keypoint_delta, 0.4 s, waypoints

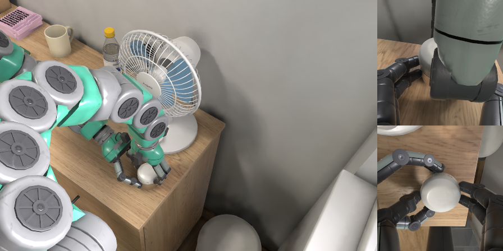R -56 868 507, 0 100 0, 85 0 -52, 54, tips 0 -36 145, 12 35 146, -12 35 146. L -66 896 513, 74 47 -48, -52 -7 -85, 54, tips 0 36 145, 12 -36 147, -12 -35 147. Camera 923, 5 79 61, 100 -7 0

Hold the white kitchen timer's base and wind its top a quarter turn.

R500500499544500518456500483t500519495i500484497m500484497 L500499500507503512492501488t500479495i500518496m500517496
